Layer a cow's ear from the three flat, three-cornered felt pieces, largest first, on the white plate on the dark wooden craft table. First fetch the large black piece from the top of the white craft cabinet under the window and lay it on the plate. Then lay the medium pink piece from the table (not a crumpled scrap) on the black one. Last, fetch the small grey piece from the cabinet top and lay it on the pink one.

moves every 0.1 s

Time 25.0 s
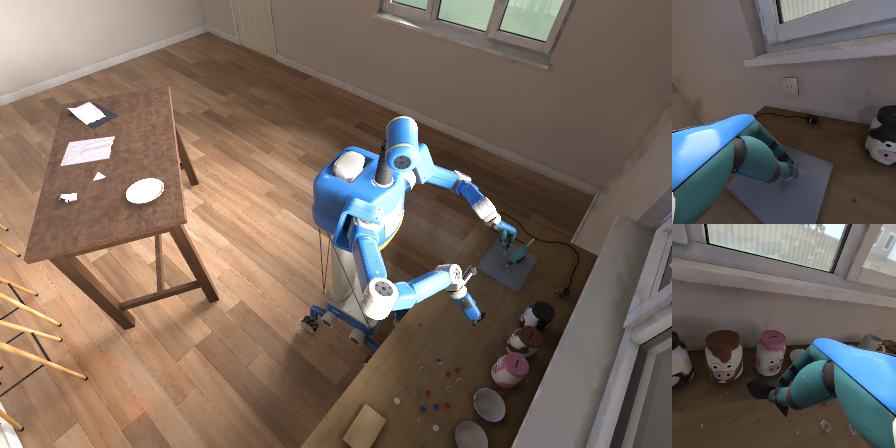C549 R629805398547588510521500402000t517538626i517553626m506544568e532739379 L681805478510587453402500479000t516460626i516446626m506456567e648795574

B475488463
B471487457
B466485451
B462484444
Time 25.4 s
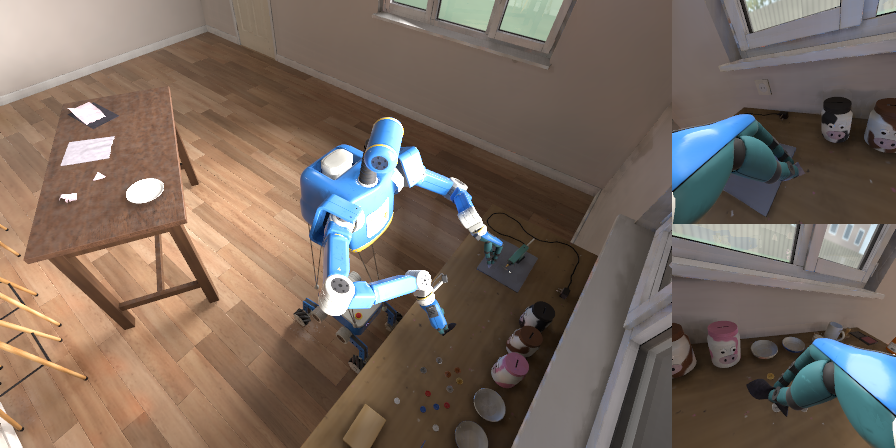C549 R596805388548587504507500400000t517538626i517553626m506544568e501739383 L659805460503588452400500493000t516460626i516446626m506456567e640795561

B457482438
B454481433
B452480430
B448479425
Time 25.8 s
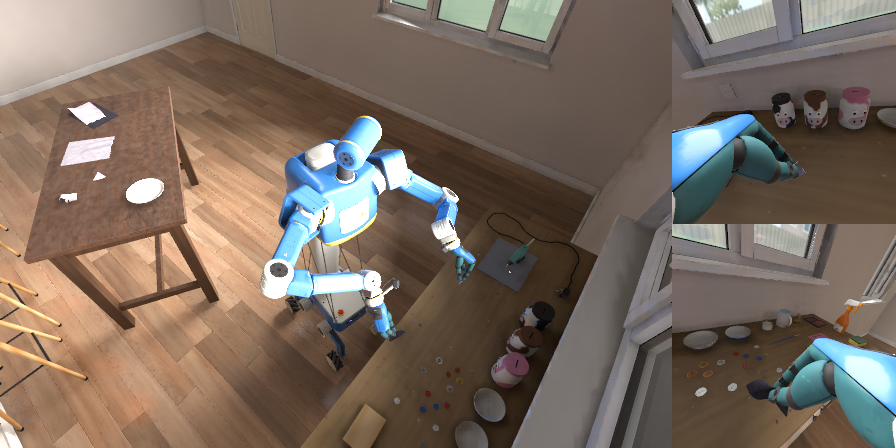C549 R546805382548587494486500401000t517538626i517553626m506544568e453739397 L622805440493588452401500514000t516460626i516446626m506456567e626795543

B447478423
B445478421
B444477419
B443477417
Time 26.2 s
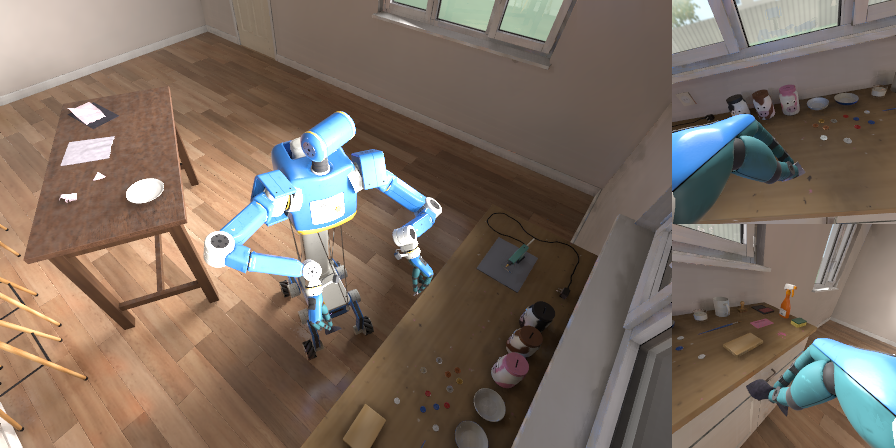C549 R487805389545587482463500407000t517538625i517553626m506544568e402739425 L575805426482588455407500538000t516460626i516446626m506456567e604795526

B442477417
B442477417
B444477419
B445478420
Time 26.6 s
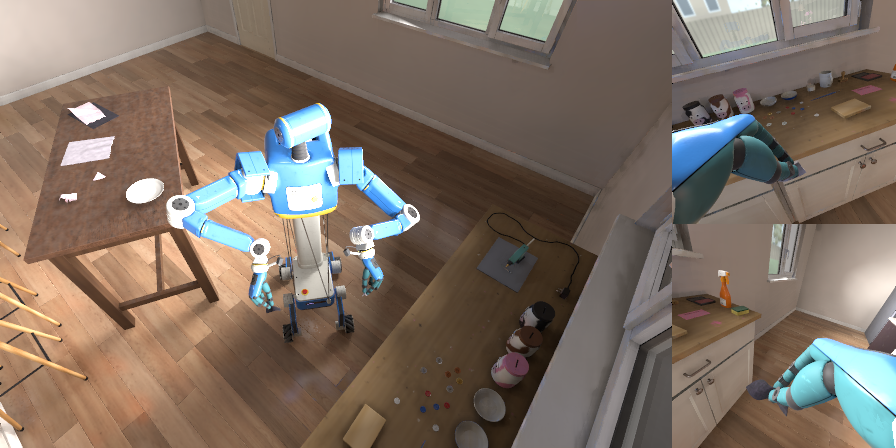C549 R430805411540587471441500420000t517538625i517553626m506544568e357739467 L525804425472588461420500560000t516460626i516446626m506456567e578795514

B448479424
B450480428
B453480432
B455481435
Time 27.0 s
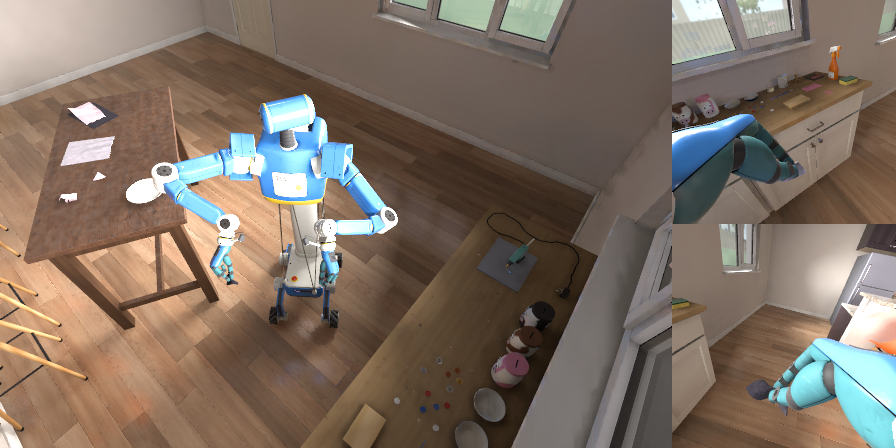C549 R387805441532587463425500434000t516538625i517553626m506544568e327739513 L483805434464588468434500575000t516460626i516446626m506456567e553795509

B460483441
B464484446
B468486453
B472488459
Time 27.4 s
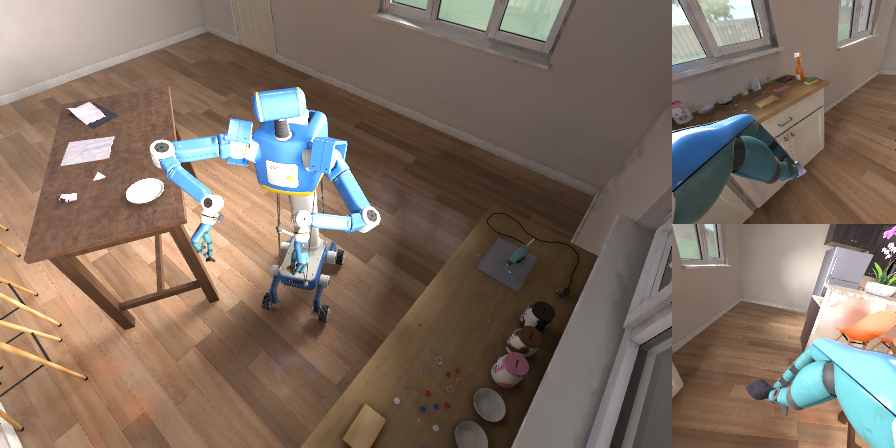C549 R360805468526587459415500447000t516538625i517553626m506544568e312739550 L454804446459588474447500585000t516460626i516446626m506456567e534795509

B478490467
B483492475
B487494481
B492497489
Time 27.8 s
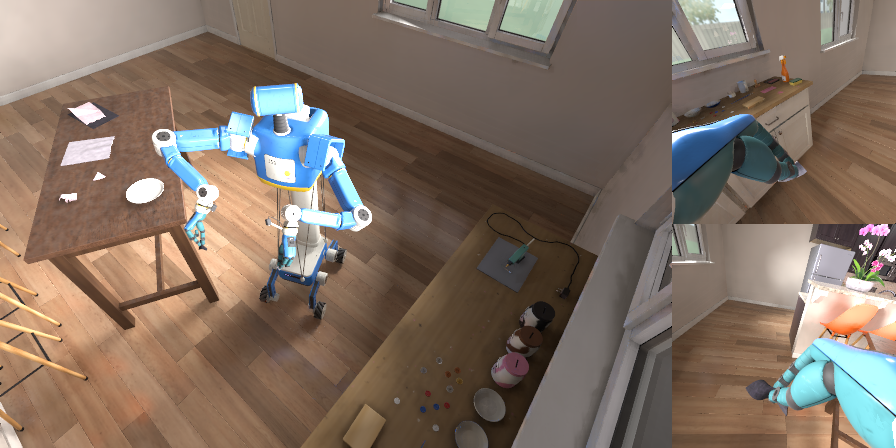C549 R350805482523587457412500453000t516538625i517553626m506544568e307739570 L441804453457588477453500588000t516460626i516446626m506456567e525795511

B498498495
B501494493
B502486484
B503478473
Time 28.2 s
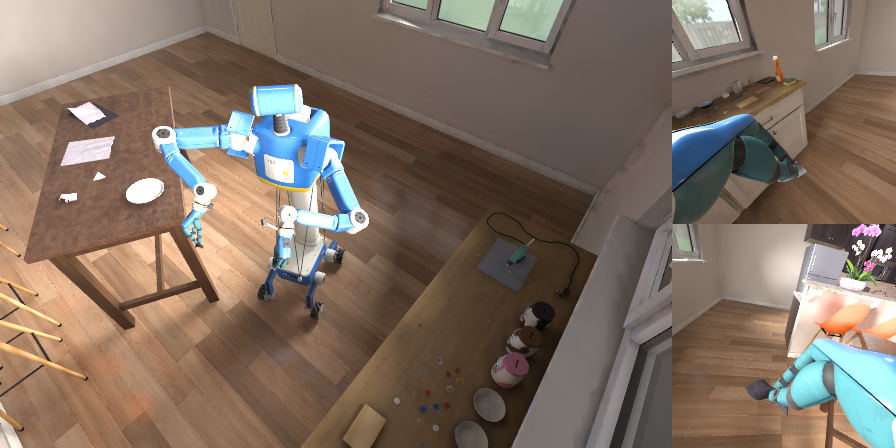C549 R344804485520588457410500457000t516538625i517553626m506544568e303739576 L434805453456587480457499590000t516460626i516446626m506456567e519795509

B504470463
B505462454
B505454444
B505449437
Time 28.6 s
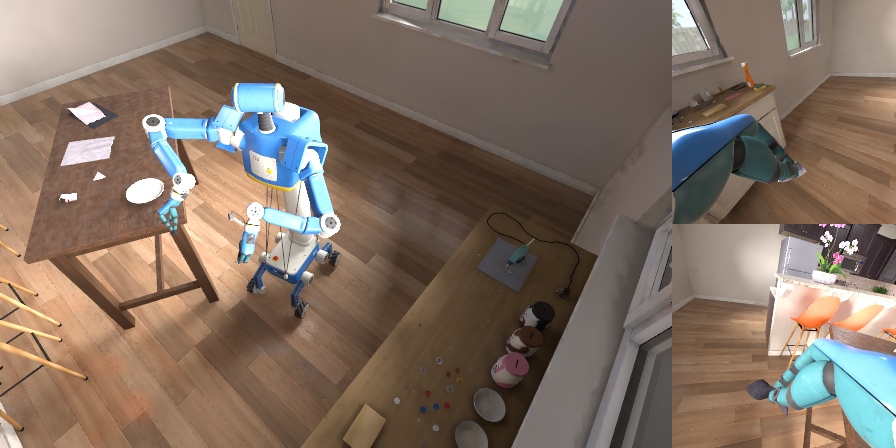C549 R308805505514588454404500471000t516538625i517553626m506544568e284739599 L392805460454587486471500596000t516460626i516446626m506456567e488795502

B505445432
B506442427
B506439423
B505438422
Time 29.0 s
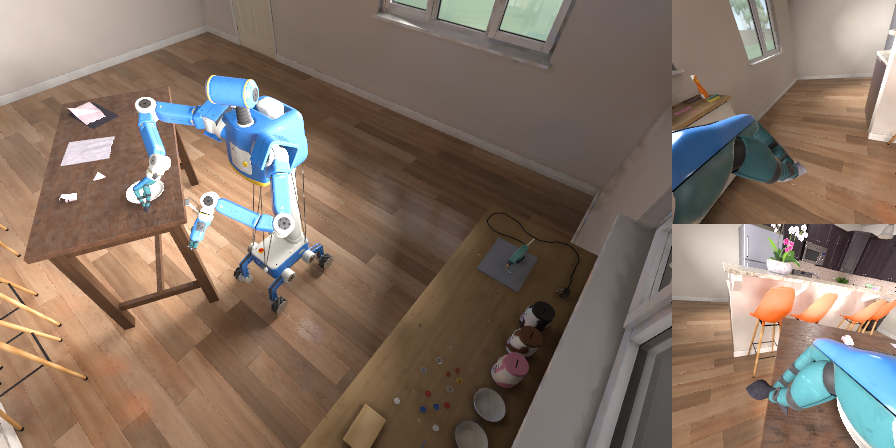C549 R263805544503587452400500493000t516538625i517553626m506544568e262739639 L335805481452588497493500600000t516460626i516446626m506456567e440795500

B505435420
B505438424
B505440426
B505445430
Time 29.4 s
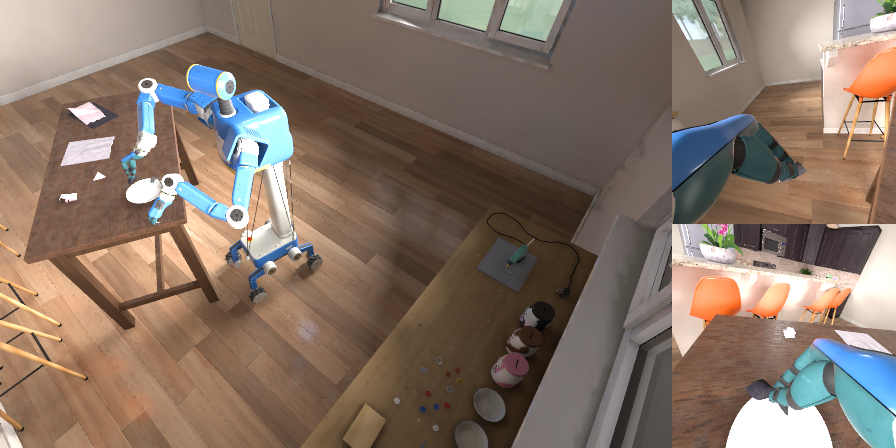C549 R226805594493587452401501516000t516538625i517553626m506544568e248739687 L282805517453588508516500599000t516460626i516446626m506456567e389795510

B505448434
B505453442
B505461451
Rt499508498 B504468459
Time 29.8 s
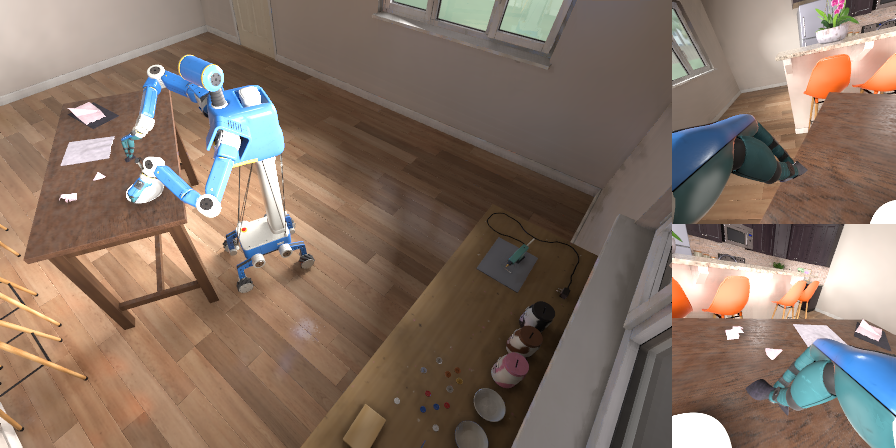C549 R208805635485587453405501533000t516538625i517553626m506544568e245739724 L250804549455588515533500594000t516460626i516446626m506456567e352795526

Ri501492497 B503475469
Ri501493498 B502484480
Rt500507498 B501492490
hold
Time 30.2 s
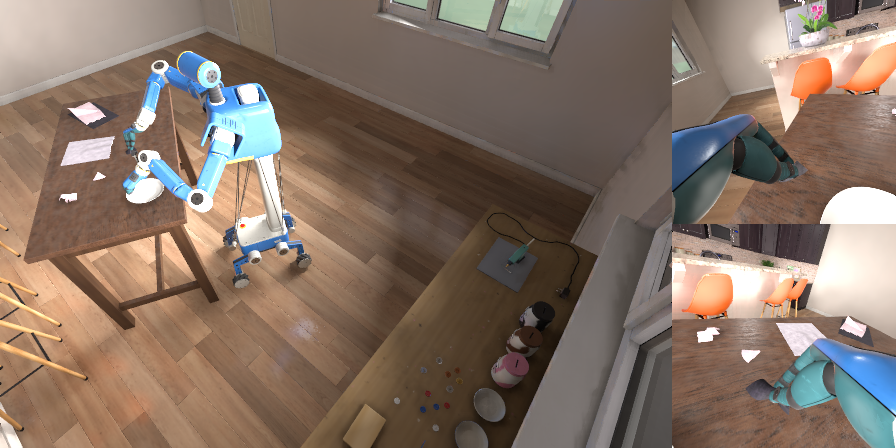C549 R205805648482587454407501538000t516539626i517553626m506544568e245739738 L242804560455588518538500593000t516460626i516446626m506456567e340795533

hold
hold
hold
hold
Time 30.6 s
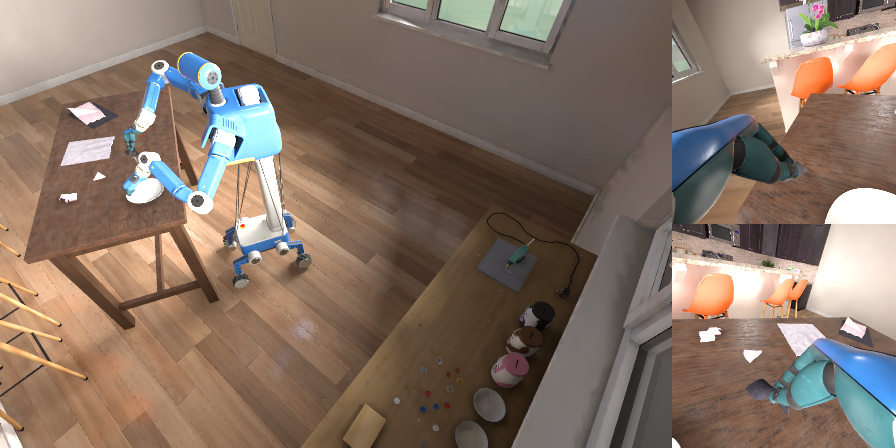C549 R205805647482587455407500538000t516538626i517553626m506544568e246739739 L242805558455587518538500593000t516460626i516446626m506456567e340795533

hold
hold
hold
hold
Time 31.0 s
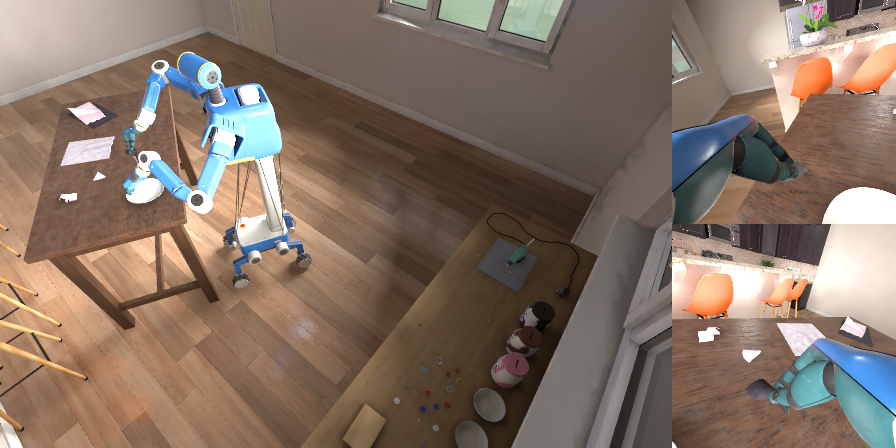C549 R205805647482587455407500538000t516538626i517553626m506544568e246739739 L242805559455588518538500593000t516460626i516446626m506456567e339795533

R507502487500495500500
R514507474500490500500
R519510463500485500500
R522512456500482500500
